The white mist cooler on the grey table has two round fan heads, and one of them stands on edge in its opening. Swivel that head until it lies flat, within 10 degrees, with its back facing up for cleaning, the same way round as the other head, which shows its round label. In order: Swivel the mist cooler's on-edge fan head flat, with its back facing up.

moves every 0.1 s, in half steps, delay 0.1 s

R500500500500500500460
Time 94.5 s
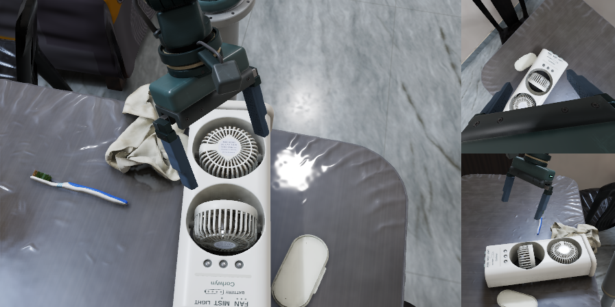C557 R499640339527589463427494432110

R500512504498506501460
R500530512496514500460
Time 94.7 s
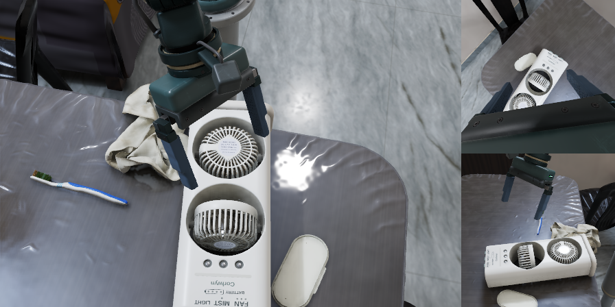C557 R499641340527589462426493433102

R501548521493522500460
R498564527490528499460
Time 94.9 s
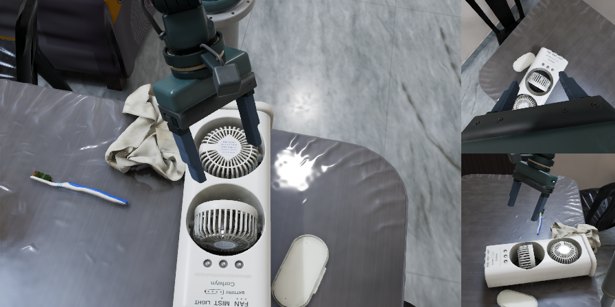C557 R499646341524588458421492439070

R497574530488532500460
R497576530487534501460
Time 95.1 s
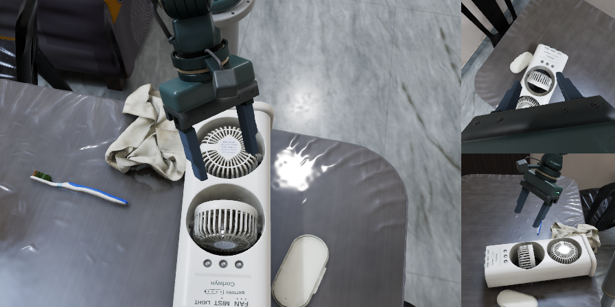C557 R499651344520586453416490446060

R497568525488532500460
R497560523490528499470
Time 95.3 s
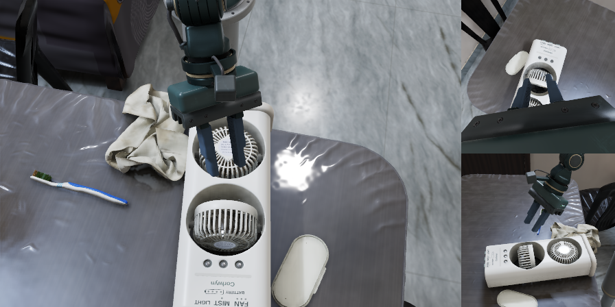C557 R498661348512583446409487460030

R499548517493522500500
R498534513494514501500
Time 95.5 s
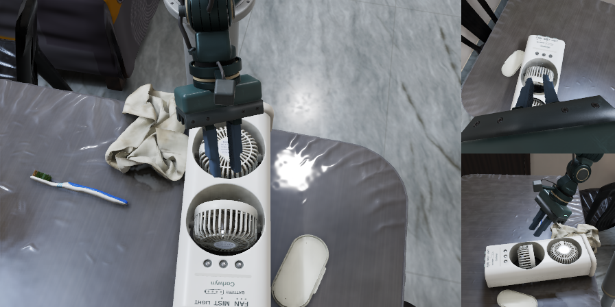C557 R498666349509582443407487467009

R499520506496508500500
R499510503
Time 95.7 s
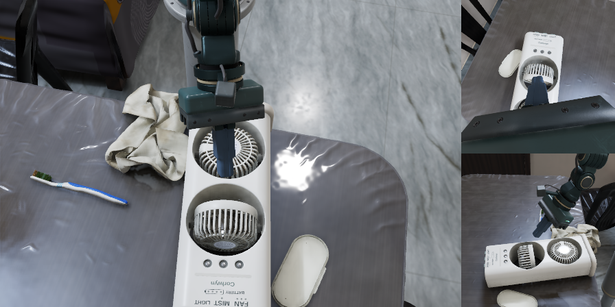C557 R498669350506581441405486472000

hold
R500500500
